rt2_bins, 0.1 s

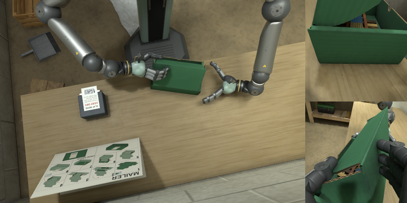R 430 -80 1039, 0 96 -27, 98 6 21, 61, tips 0 -38 145, 23 38 147, 0 40 147, -23 43 147. L 515 138 901, -38 -88 -28, -92 39 1, 126, tips 0 102 125, 23 -101 130, 0 -102 129, -23 -101 129. Base. Camera 779 -193 2009, -19 4 -98, 19 98 0

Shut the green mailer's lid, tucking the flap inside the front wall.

0 128 128 128 128 128 128 140 128 128 128 128 128 128 128 128 128 128 128 128 124 122 128 128 129 131 0 128 128 128 128 128 128 128 128 128 128 128 128 128 128 128
